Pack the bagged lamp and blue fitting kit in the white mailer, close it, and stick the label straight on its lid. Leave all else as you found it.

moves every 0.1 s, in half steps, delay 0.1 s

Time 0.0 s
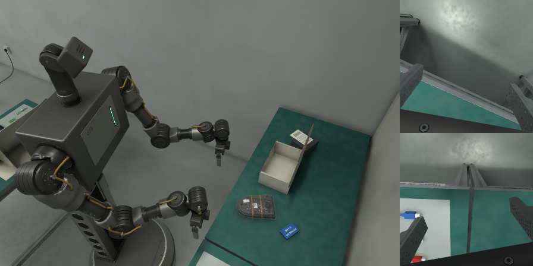C546 R492803400500600500525500597110e417762384 L521809503500600500525500597110e444764503

hold
R486508488495498496500 L502492484506502496500
R465522470487492490500 L509482456516506493500
R441534454479484487500 L514468434523510486500
R430540445475478487500 L520458426525514480500
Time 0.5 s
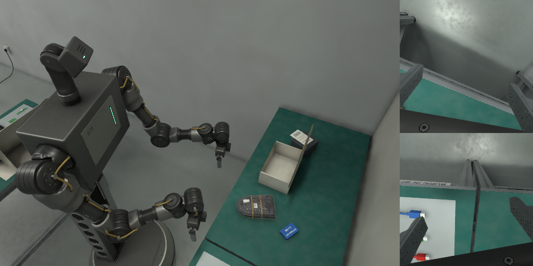C546 R488806397504600494522505597110e413764381 L523807498503600507527493596110e444764504

R423542446473474487500 L519456428523518475500
R420542452473472487500 L518458430522520472500
R421538461475470487500 L513464432520522472500
R423534466476468490500 L508466434519524471500
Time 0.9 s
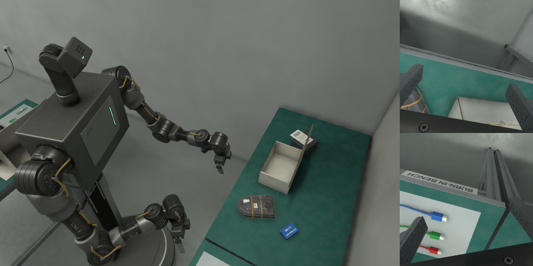C546 R474813388514597480508519598110e399768362 L526800485519596520534474590110e448762510

R430528471480466492500 L502470438517524470500
R438522477482464492500 L497474445517526470500
R452512480484464491500 L494478452514526471500
R462506482484462491500 L493482458513528473500
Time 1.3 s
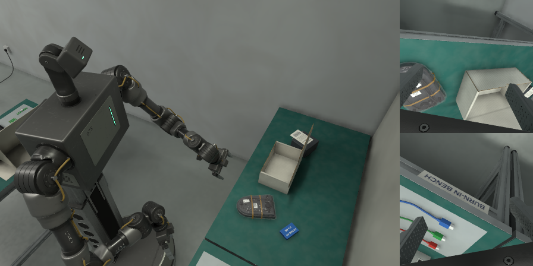C546 R459819382529591469485536592110e394763341 L526793472545585528542453578110e456757518

R476502484485462494500 L494484463513530475500
R488498486487462495500 L492486466512532477500
R495496485487462495500 L491488470508534480500
R498494484487462495500 L488490471508536482500
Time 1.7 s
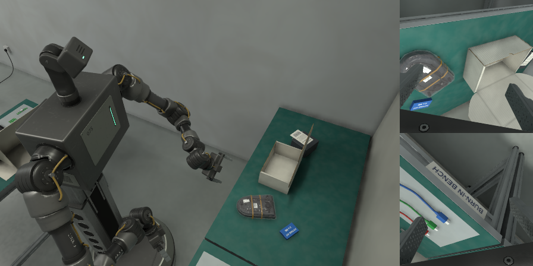C546 R454819378541586470464546581110e403752327 L524790465564573524546439564110e466748525

R500492478488460497500 L486494470509538484500
R502492475489460500500 L483496467508538486500
R507490466488460504500 L479500467508538490500
R515486463487462505500 L476502469507540494500
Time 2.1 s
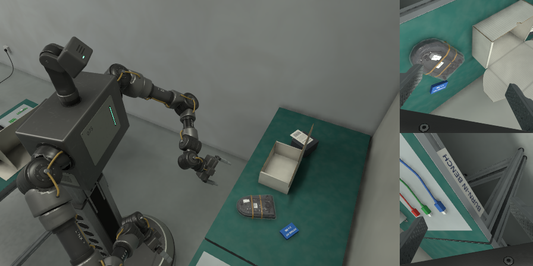C546 R453818374550583475445553564110e418739319 L521789459576564510553430547110e477736528

R527478457487462505500 L475504477510540498500
R538472451489460506500 L478506485512540498500
R550462447489460506500 L485506494512540503500
R559456446491462507500e499422450 L496502500513540505500
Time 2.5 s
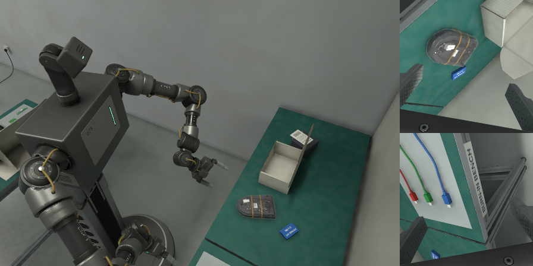C546 R458814366553583481430555545110e428724314 L517790454578562495560426529110e488722526

R565444447492462510500e471434440 L502496505514538508500
R569434448492460510500 L508488506513538510500
R567424452492460510500 L514478502511538511500
R563418457494460510500 L522468498508538512500
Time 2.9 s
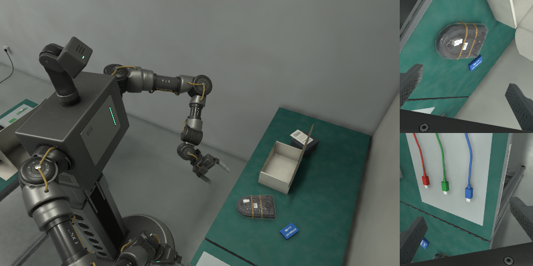C546 R472802354552585491417553518110e426709304 L518788455571567478569428502110e495707526

R557410463495462513500 L528456494505538513500e501444546
R549404464494462515500e507400483 L531442489505540513500e498440547
R540400471492464514500e509400489 L524428484507540516500
R532396474491464516500e508404497 L520416478507538514500
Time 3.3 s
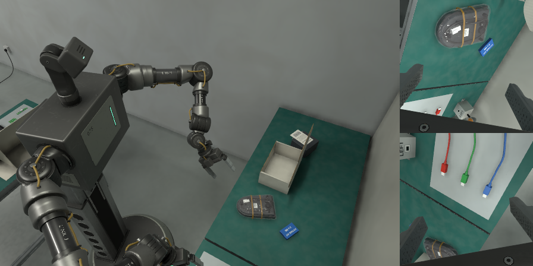C546 R483784347545589501411545493110e426690298 L523779453557574464572434480110e495695534

R524392479492464518500 L510408476509536515500
R518390483492464518500 L502402475513536516500
R512388488491464518500e504408510 L492394477517534518500
R504388491490464520500e505410515 L484392481521532517500
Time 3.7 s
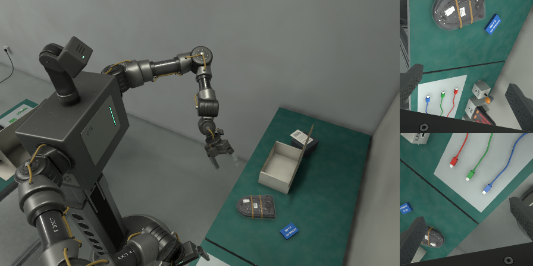C546 R487763343534594506412534468110e427672298 L525761449539582458571444457110e497677535

R498384495490464520500e506410522 L473390487525528517500
R492384494490464520500e502414522 L466392493527526518500
R488386497491464518500e501414529 L457394495531520519500
R484386502491464518500e498412532 L451396499534518518500
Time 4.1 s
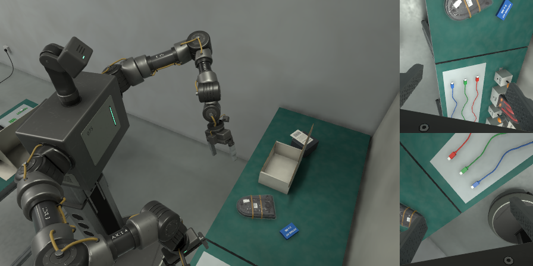C546 R486740341520598506419520445110e427654301 L519739447521592466566461436110e497655528

R481386505489464517500e500408541 L445400501535514519500
R479386509489464517500e499410545 L439406505535510519500
R479396509491466518500e496412550 L442414504535504519500e464408425
R479410504492470518500e495418554 L451424504532500517500e461420427
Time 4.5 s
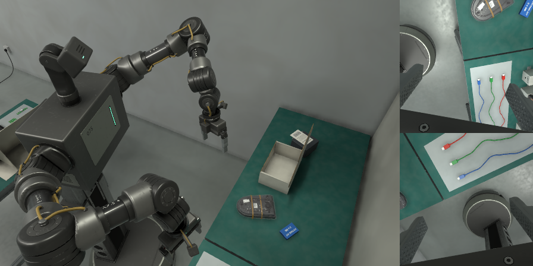C546 R482718342508600503434507426110e426637308 L508720447507599487563485424110e492636516

R485436500495480513500e496440542 L468444500522498514500
R492470499497490507500 L484474498
R500494500
L503502499
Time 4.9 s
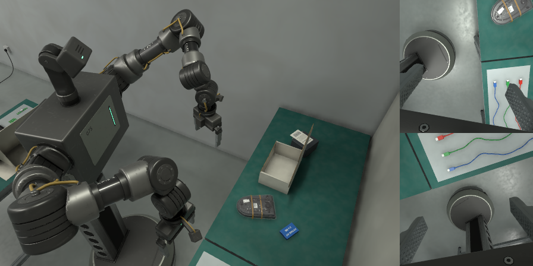C546 R479707342501600500443501418110e425625315 L503710448500600500565500424110e486624506

hold
hold
hold
R496500500
